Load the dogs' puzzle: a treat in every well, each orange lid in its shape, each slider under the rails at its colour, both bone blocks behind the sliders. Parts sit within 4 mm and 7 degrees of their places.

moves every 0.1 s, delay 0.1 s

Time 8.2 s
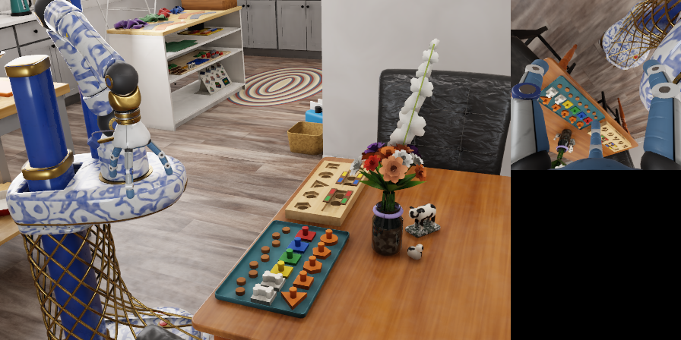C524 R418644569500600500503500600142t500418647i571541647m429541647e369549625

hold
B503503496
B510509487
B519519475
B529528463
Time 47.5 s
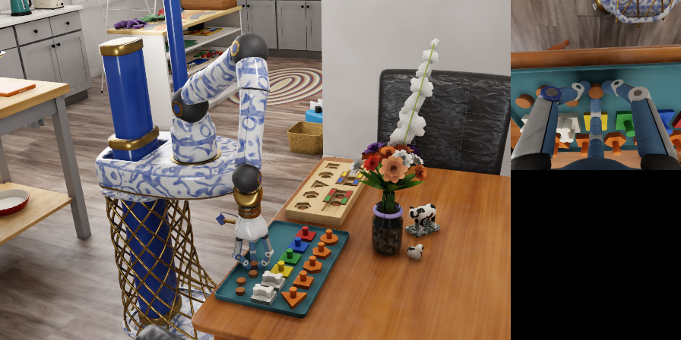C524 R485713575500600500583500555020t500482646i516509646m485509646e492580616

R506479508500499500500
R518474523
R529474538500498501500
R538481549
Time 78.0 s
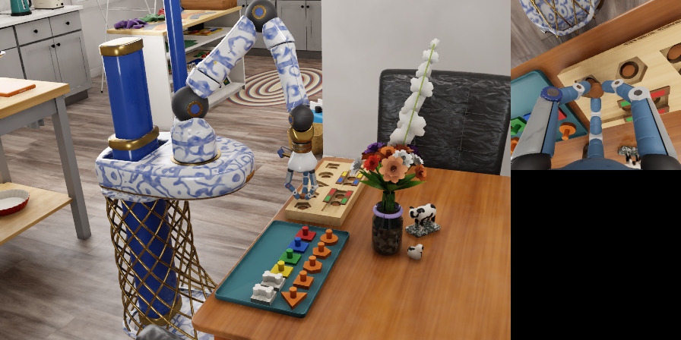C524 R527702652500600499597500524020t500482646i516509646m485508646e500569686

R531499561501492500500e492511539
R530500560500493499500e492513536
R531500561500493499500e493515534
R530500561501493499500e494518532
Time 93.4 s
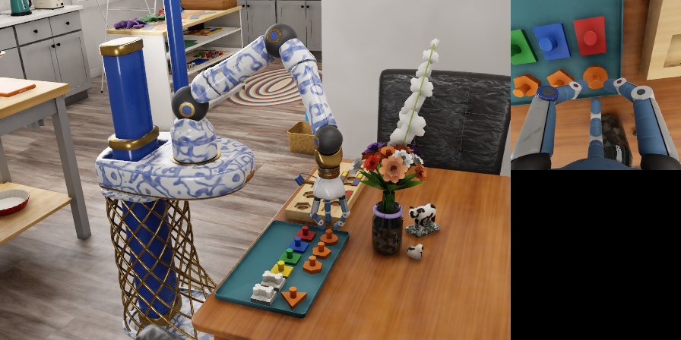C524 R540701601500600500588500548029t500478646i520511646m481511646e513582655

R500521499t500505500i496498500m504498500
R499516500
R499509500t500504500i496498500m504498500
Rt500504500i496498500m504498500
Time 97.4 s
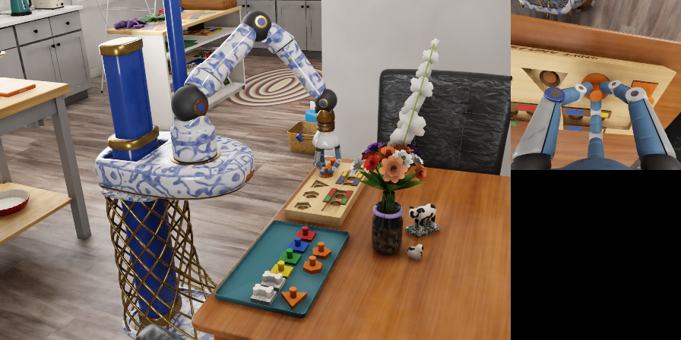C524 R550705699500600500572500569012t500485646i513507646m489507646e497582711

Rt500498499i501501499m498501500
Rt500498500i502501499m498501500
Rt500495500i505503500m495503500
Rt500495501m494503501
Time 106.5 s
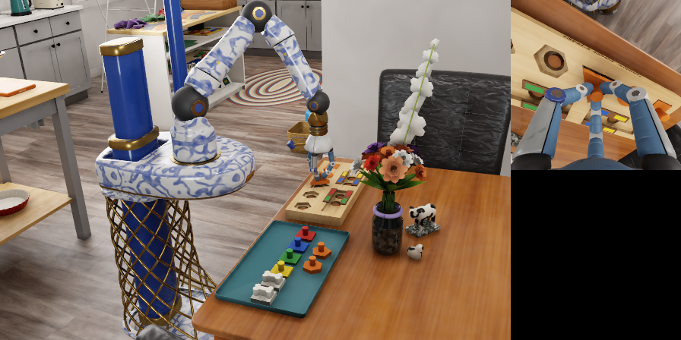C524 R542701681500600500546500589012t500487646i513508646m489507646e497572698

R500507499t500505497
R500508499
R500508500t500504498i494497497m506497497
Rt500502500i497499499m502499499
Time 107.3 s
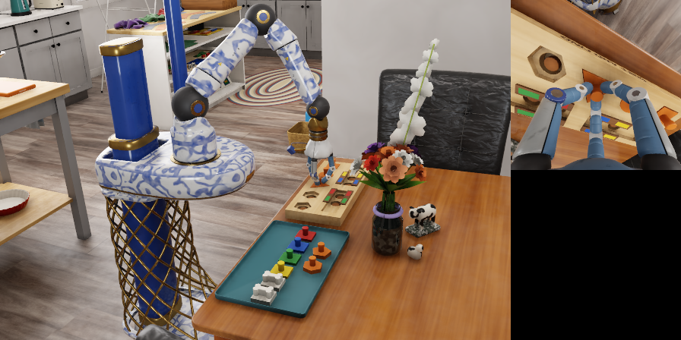C524 R542705681500600500546500589015t500486647i515509646m487508646e500574697

Rt500495500i504502500m496502500
Rt500494500i505503500m494503500
Rt500495500i503502500
hold
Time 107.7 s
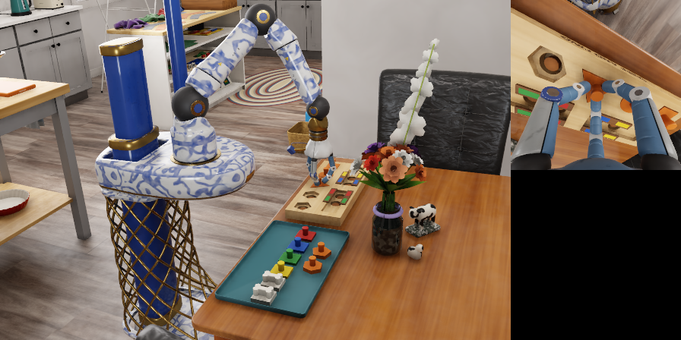C524 R542705681500600500546500589022t500481647i518510646m484509646e500574697

R500496500t500498500m498501500
R500487500
R499476499500502500500
R499467495500504500500e480483502
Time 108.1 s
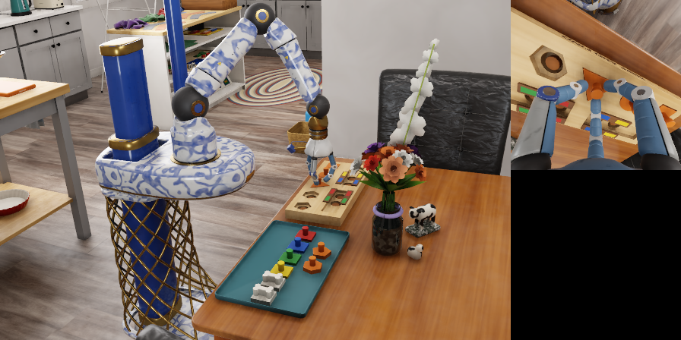C524 R542703681500600500546500589028t500478647i519511646m481511646e499573697

R497467485500506501500e482483498
R494479465500507501500e493488486
R491491447500508500500e503492475
R490498437500508500500
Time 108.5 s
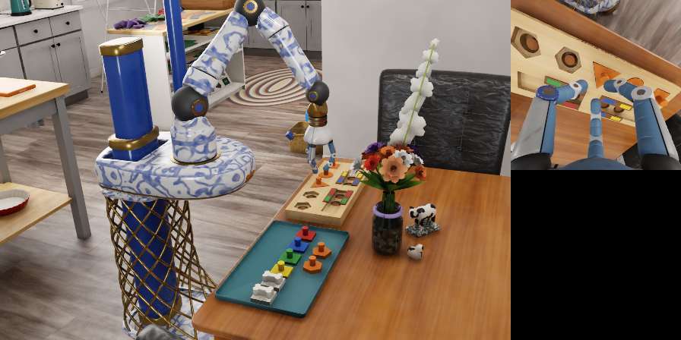C524 R541691674500600500553500585029t500478647i519511646m481511646e492566695

R489499435500509500500
R488500434499510500500
R488500434499510500500e512504468
R488500434500510500500e513507469
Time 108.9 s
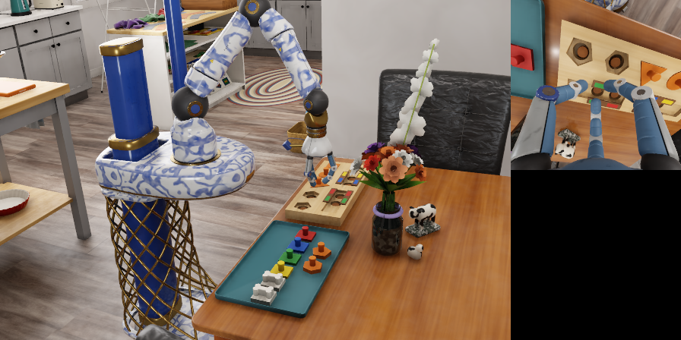C524 R537690647501600500563499577029t500478647i519511646m481511646e497565680

R489500434500510500500e512509466
R489500434499510500500e511510464
R488500433499510500500e511512463
R488500434499510500500
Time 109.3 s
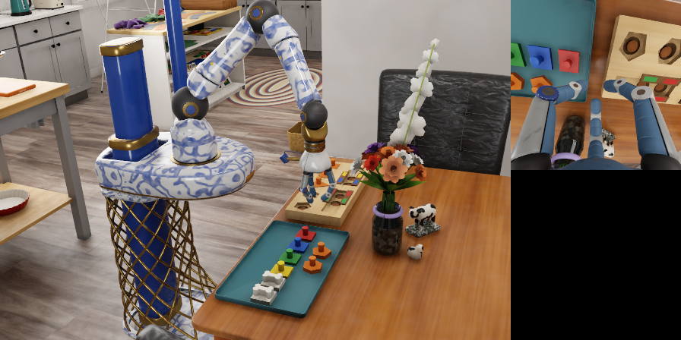C524 R532690619500600501574499568029t500478647i519511646m481511646e502568666

R489501434499509500500
R489502434500509500500
R489506436500508500500e507524459
R489514438499507500500e507529459
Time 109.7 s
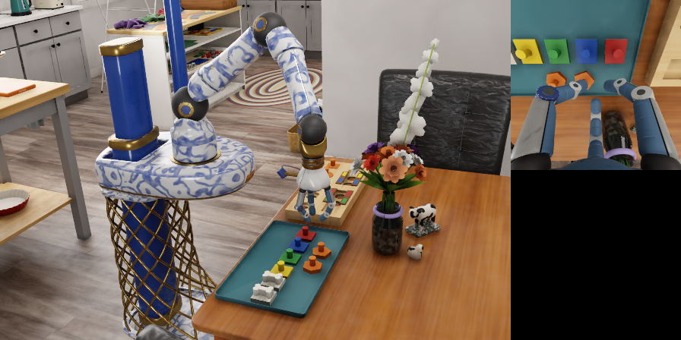C524 R527691588500600501583500556029t500478647i519511646m481511646e507578645

R490520447499507500500e506531461
R493523466499505499500e504525472
R497521484499503499500
R500512495
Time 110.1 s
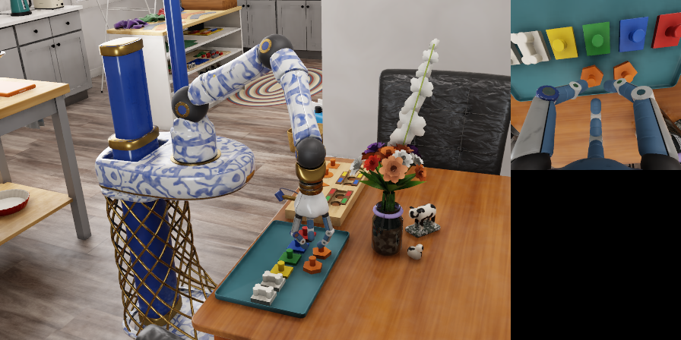C524 R524700569500600501587500549029t500478647i519511646m481511646e510589632

hold
hold
R500500501
hold
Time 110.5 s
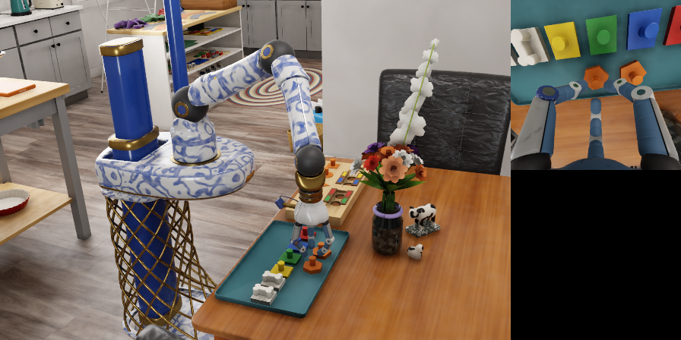C524 R524701569500600500588500548029t500478647i519511646m481511646e510589632

R500503500
R500511500
R500519499t500504500i498498500m503498500
R500520499t500505500i497498500m504498500
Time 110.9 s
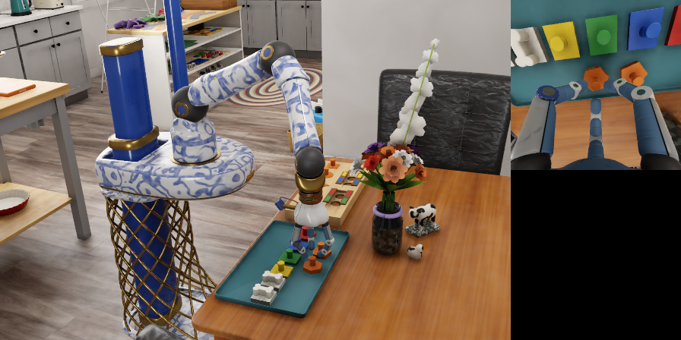C524 R524705569500600500588500548029t500478647i519511646m481511646e510592630

R499515500t500505500m504498500
R500507501t500505500i497498500m504498500
Rt500504500i497498500m504498500
R500500500i497498500
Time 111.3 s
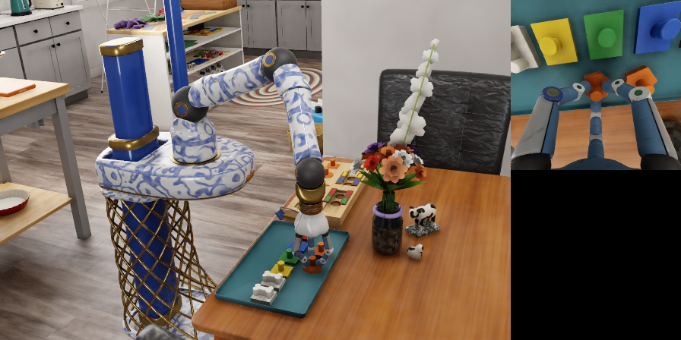C524 R524710568500600500588500548019t500484647i516509646m485509646e511594629

Rt500501500i500500501m501499500
R500497500t500505498i495497498m506496497
R500487500500501500500t500509496i490494495m511494494
R500477503t500506497i493496496m507496496
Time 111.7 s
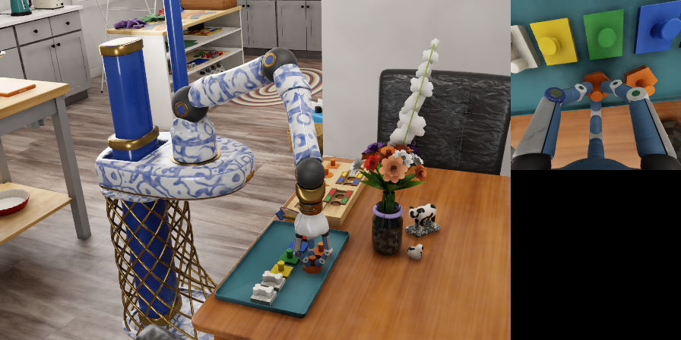C524 R524709568500600500588500548013t500487646i514508646m488507646e511593630

R501472512500501500500t500504498i495497497m505497497
R503474525500502500500e500477526
R505483545500503500500e502476537
R507493560500503501500t500505498i493496497m506496497
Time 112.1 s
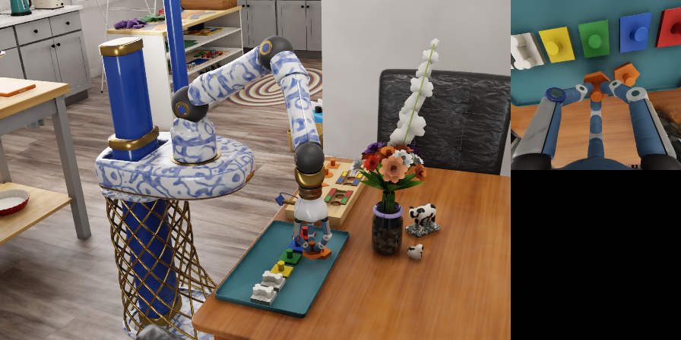C524 R524699573500600500589500546012t500487646i513507646m488507646e509586636

R508499567500503501500t500506497i492496496m507495496
R508500568501503501500t500507497i491495496m508495496
R508500569501503501500e496484545
R508500567501503500500i492495496e495487546
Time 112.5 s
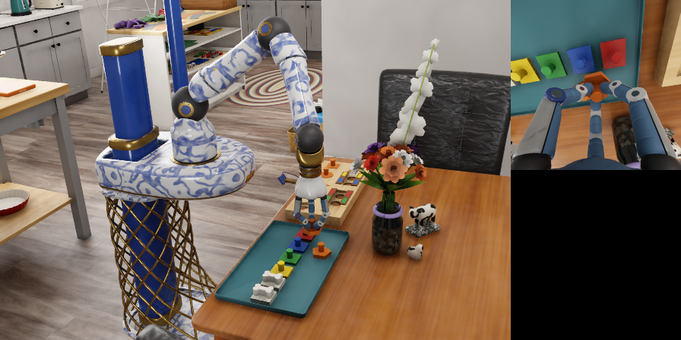C524 R527698603500600499591500542011t500487646i513508646m488507645e508574658

R508500569501503500500t500506497
R508500568501504501500
R508500568501503501500t500505497i493496496m507496496
R507501567501503500500i494496497e489495543
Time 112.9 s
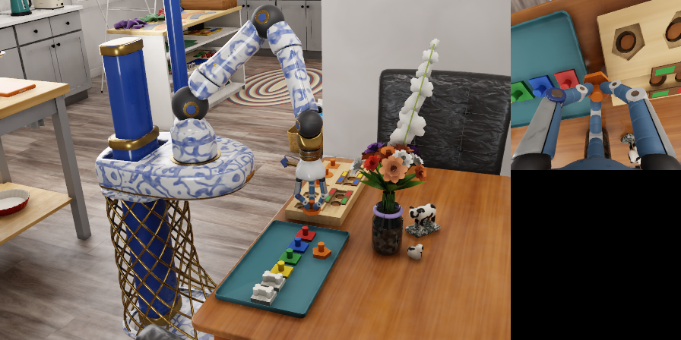C524 R530698628500600500593500538011t500487646i513507646m488507646e505571672

R507502565500503500500
R507504560t500506497i492496496m508496496
R505507545501501500500t500508497i491495495m509495495
R503507529501501500500i490495495
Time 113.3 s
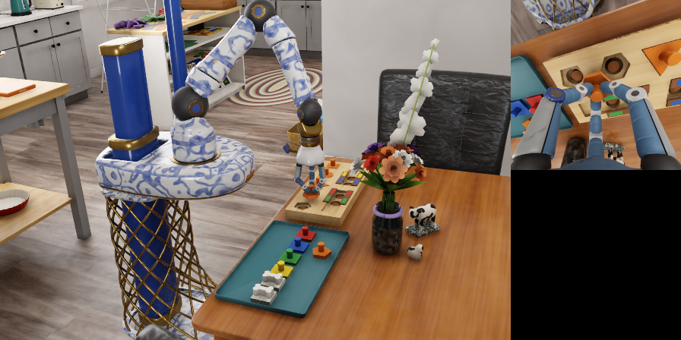C524 R533699655500600499594500534011t500487646i513507646m489507645e499570690

R502504513
R501501504i491495495
Rt500506497i492495496m508496496
Rt500505497i493495496m507496496
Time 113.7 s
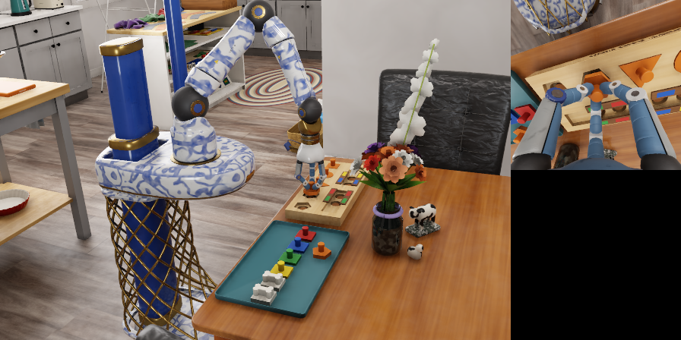C524 R534701663500600499594500533011t500488646i513508646m489507645e499571694

Ri494496497m506497497
R499501499501498500500
R498502498500497500500i493496496
R499502499t500507497i492495495m508495496
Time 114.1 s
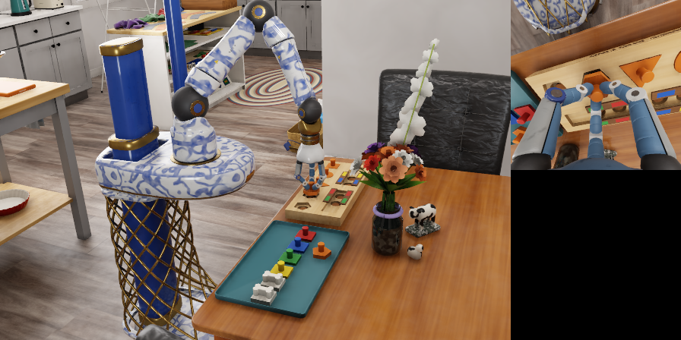C524 R533701663500600500594500535011t500487646i513507646m489507645e499571692

R500503500i491495495
R500506500m509495495
R500508499
R500508500
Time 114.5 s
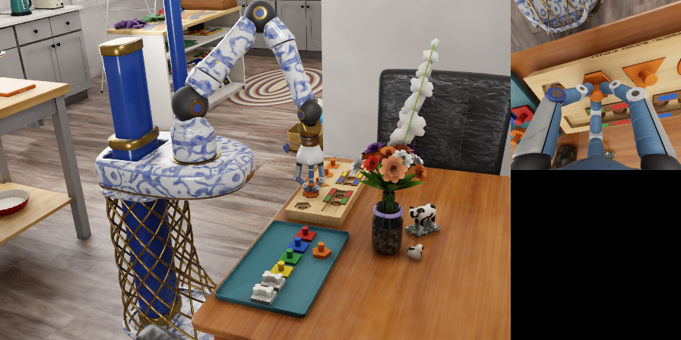C524 R533703663500600500593500536011t500488646i513507645m488507645e500571692

R500506500t500505498i494497497m506497497
Rt500501499i499499499m501499499
Rt500499500i501500500m499500500
Rt500498500i501501500m499501500
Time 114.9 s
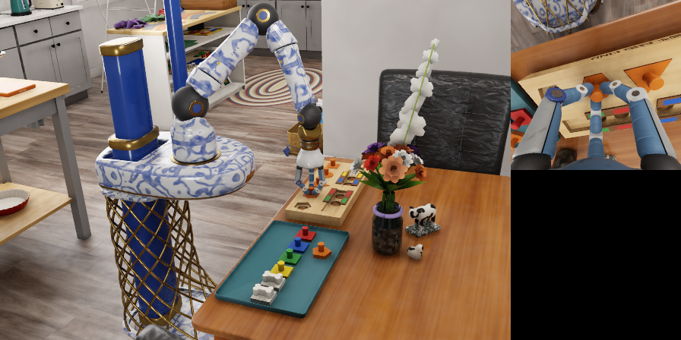C524 R533705662500600500593500536013t500487646i514508646m488507646e502573692

Rt500498500i502501500m498501500
Rt500497500i502501500m498501500
Rt500494500i505503500m495503500
Rt500494501m495503501
Rt500495501i503502501
hold
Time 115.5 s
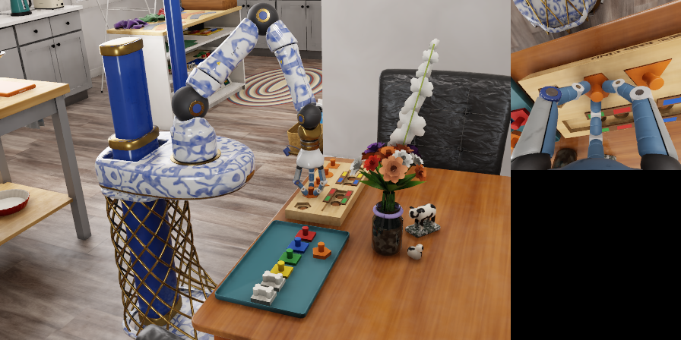C524 R533705662500600500593500536025t500480646i519511646m483510646e502573692

R499494500m498501500e496498504
R499484500t500499500e489492506
R500475498e484486505
R500470495e481484502
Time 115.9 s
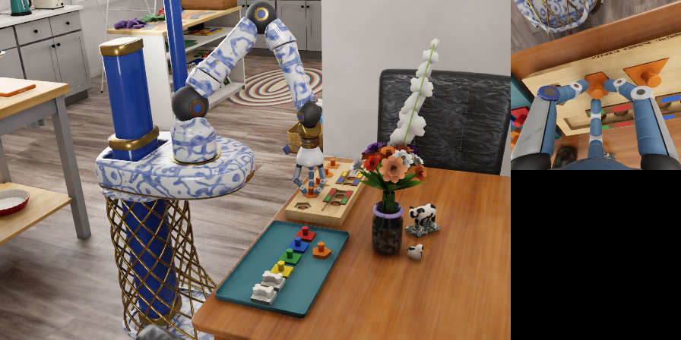C524 R533701662500600500593500536028t500478647i520511647m481511646e498570693

R500474482500499500500e488487494
R499485464e501494482
R499495449500499500500e512501472
R499500441e516505466
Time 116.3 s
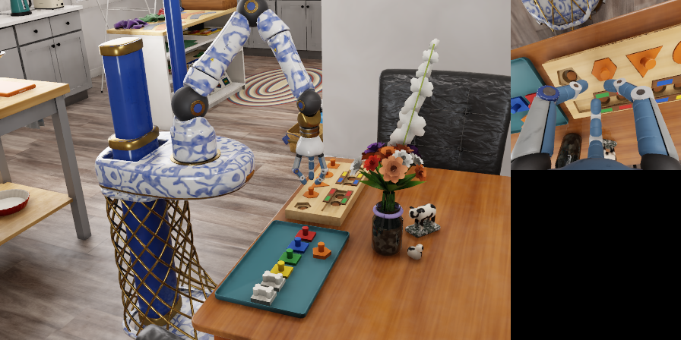C524 R533692652500600500593500537029t500478647i519511647m480511646e497566686

R498500437500499500500e517507463
R498500436e516509462
R498500437499499500500e515511463
R497500437499499500500e513512463
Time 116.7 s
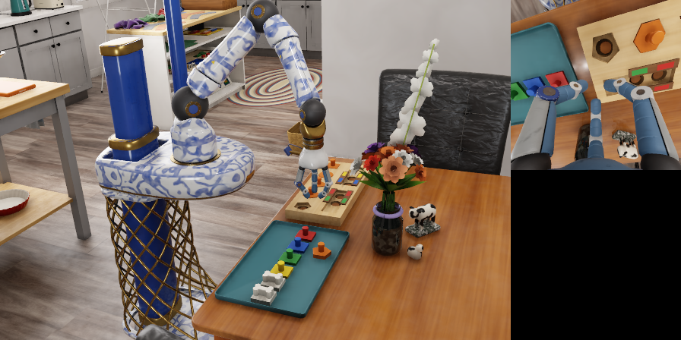C524 R533692626500600501593500538029t500478647i519511647m480511646e504570671

R498500437e512514461
R498501437500499499500e510516461
R498505439
R498513443
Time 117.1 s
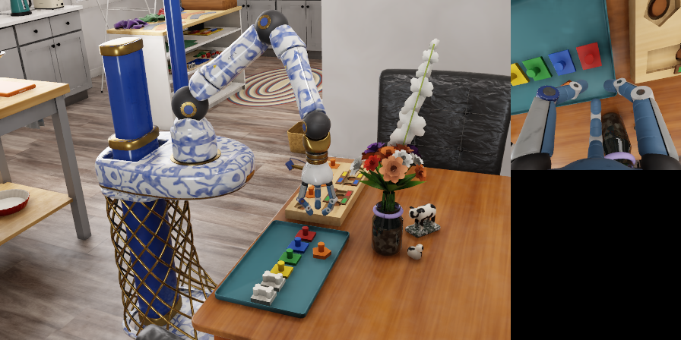C524 R532693603500600501592500539029t500478647i519511647m480511646e508575659

R498519458499500500500
R499521477
R500516492
hold
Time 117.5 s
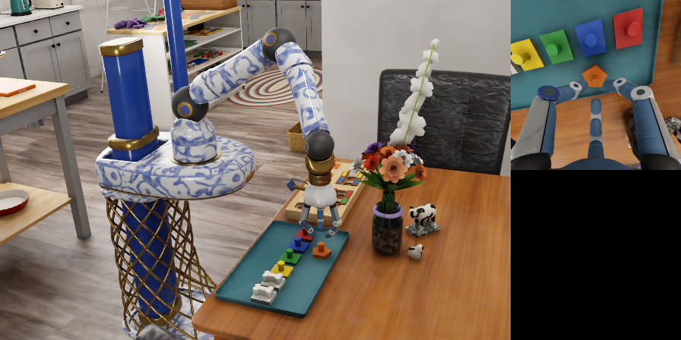C524 R532700585499600501592500539029t500478647i519511647m480511646e512585644

R500501500
hold
hold
R500507500
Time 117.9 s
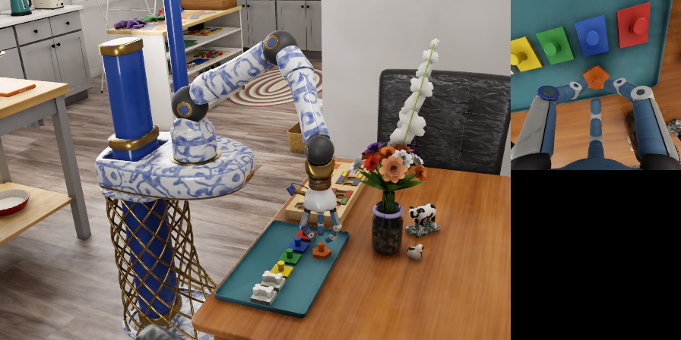C524 R532701585500600500592500539029t500478647i519511647m480511646e512585644

R500516500t500501500
R500521500t500505500i496498500m504498500
R500519500e506512496
R500512500t500505500i496497500e504509498
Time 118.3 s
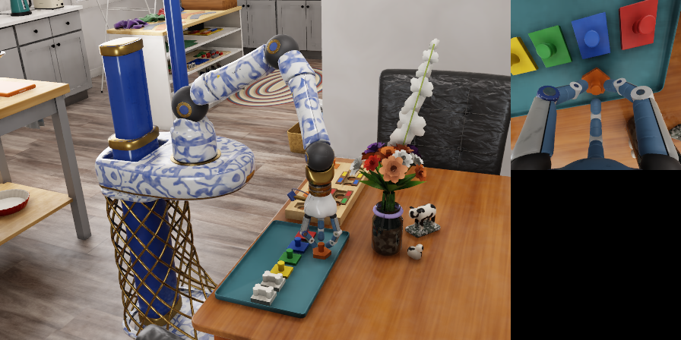C524 R532707585500600500592500539028t500479647i519511647m481511646e514588642

Rt500505500i495497500m504498500e502504500
R500501500m504498500
Rm504498500
Rt500504499i495497498m504498499
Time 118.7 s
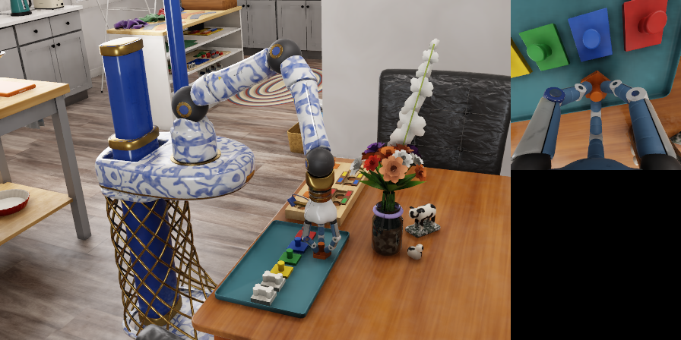C524 R532710585500600500592500540016t500485647i514508647m485509646e515591641

R500493501t500507497i492495495m507496496
R499482502500501500500i491495495
R498475516500503500500t500504498i494497497m505497497
R496473536500507500500t500502499i497499499m502498499
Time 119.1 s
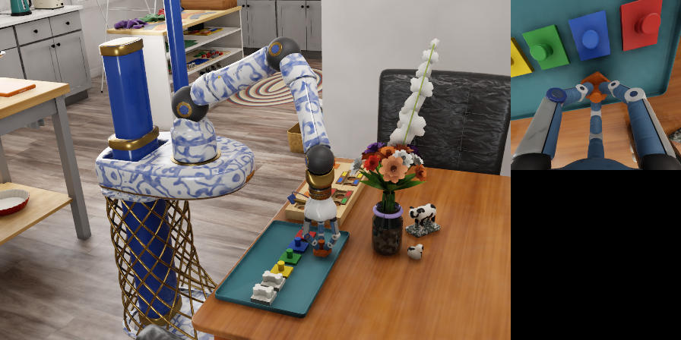C524 R532705586500600500592500538012t500487646i512507646m487508646e513586645

R495478554500509500500e491470544
R494487564500511501500e491475548
R494495569501512501500m504499498e490479548
R493498570501512501500e488482546
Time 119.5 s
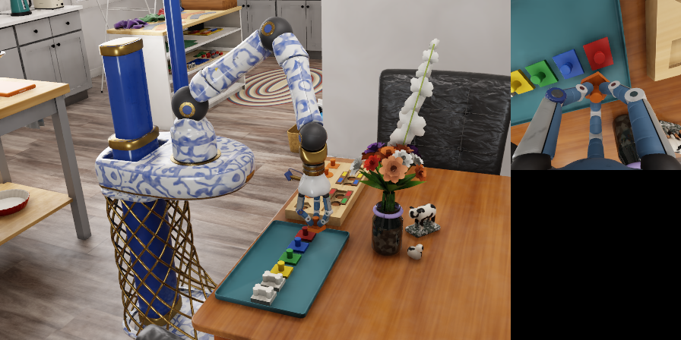C524 R529698608500600499597500526013t500487647i512507646m486508646e508575663

R493501570501511501500e487485544
R493503568501511501500e486489541
R494505557501509500500e489493533
R495507540500506500500e494498522
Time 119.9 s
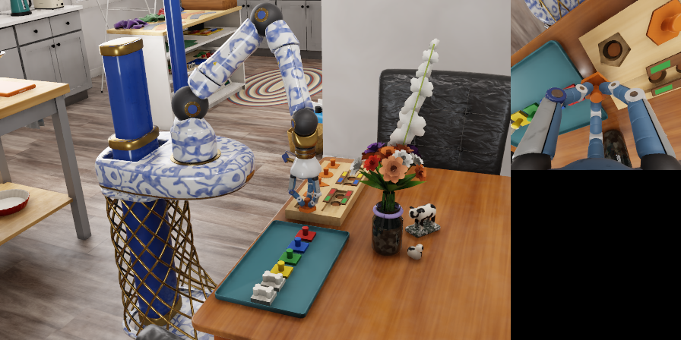C524 R526698633500600500599500511013t500487647i512507646m487508646e503570677

R498507521e498501511
R499504508501501501500
hold
hold
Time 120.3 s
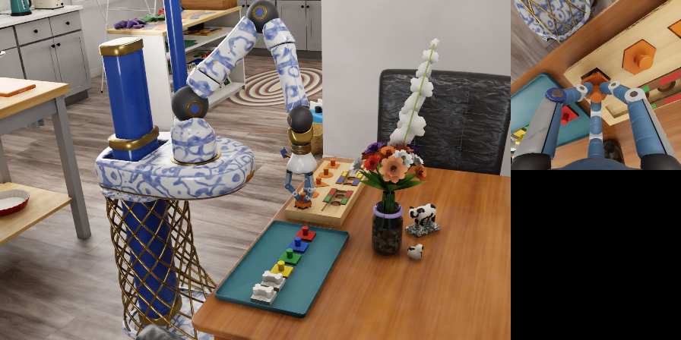C524 R525701645500600500600500506013t500487647i512507646m487508646e502570683

hold
R500500501500498500500i498497499m503498499
R499501501500496500500
R498502501
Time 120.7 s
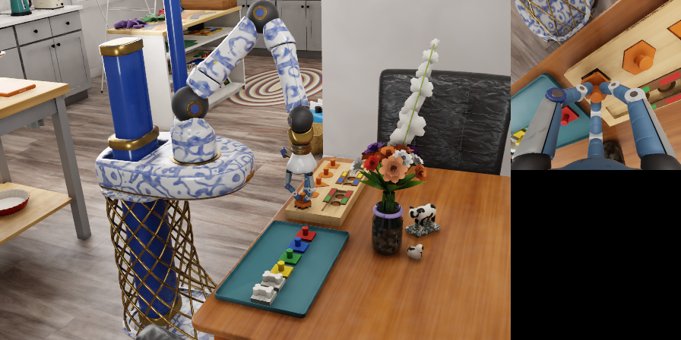C524 R525701645500600500600500506013t500487647i512507646m487508646e502570683

R499503500
R500505500
R500507500i497499499m502499499
R500508500
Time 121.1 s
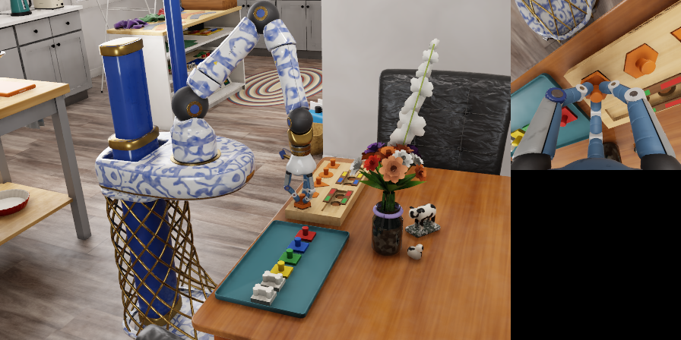C524 R524703645500600500600500509013t500487647i513507647m487508646e503571681

R500507500t500502499i498499499
Rt500501500i499499500m501500500
Rt500499500i501500500m499500500
Rt500498500m499501500
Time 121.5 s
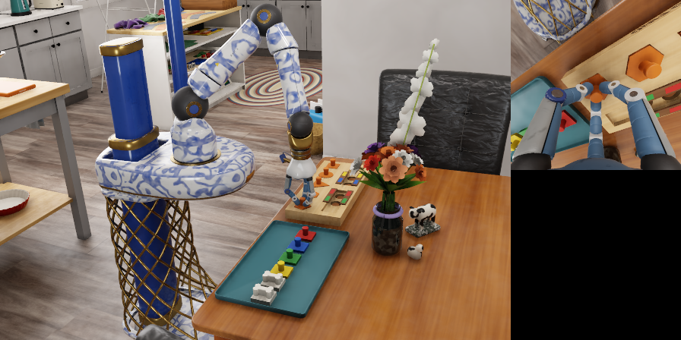C524 R524705645500600500600500509013t500487647i513507647m486508646e504572681

Rt500498500i502501500m498501500
Rt500497500i503501500m498501500
Rt500493500i505503500m495503500
Ri505503500
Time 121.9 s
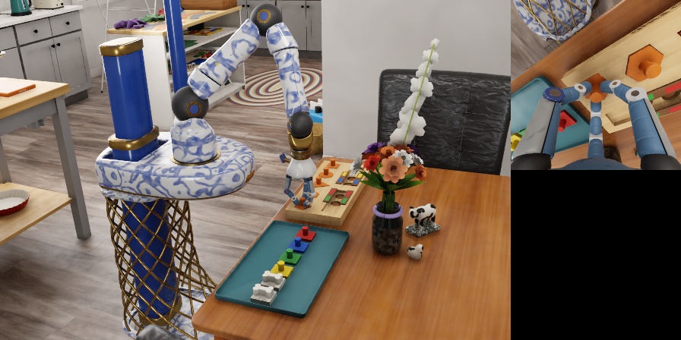C524 R524705645500600500600500509020t500483647i516508647m484510646e504572681

Rt500495500i504503500
hold
R500495500
R500486500
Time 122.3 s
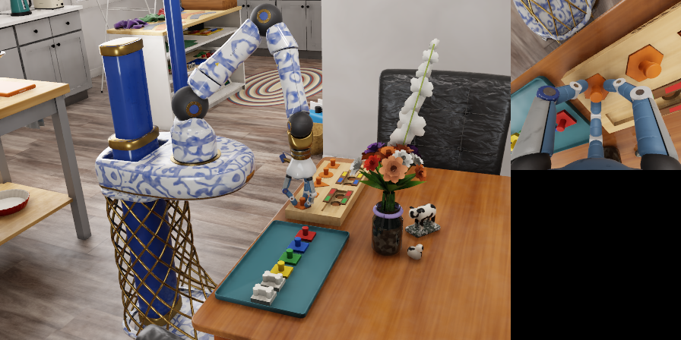C524 R524704645500600500600500509029t500478647i519511647m480512646e504571681

R499477499500501500500
R499470497500504500500
R498471487500506500500e484487505
R495482469500507500500e497495492
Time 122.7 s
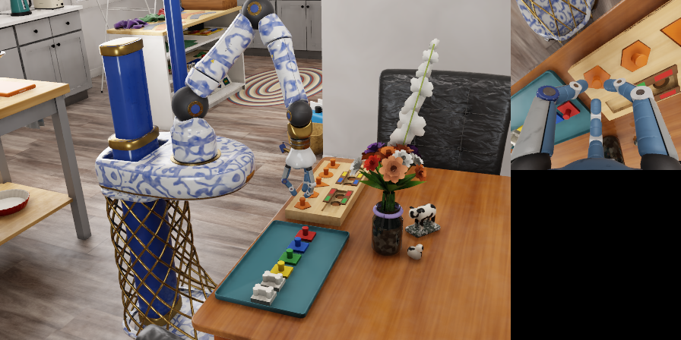C524 R524693643500600500600500504029t500478647i520511647m480512646e497565683

R492493453500508500500e508502478
R490498443500508500500e514507468
R489500439500508500500
R489502438499508500500
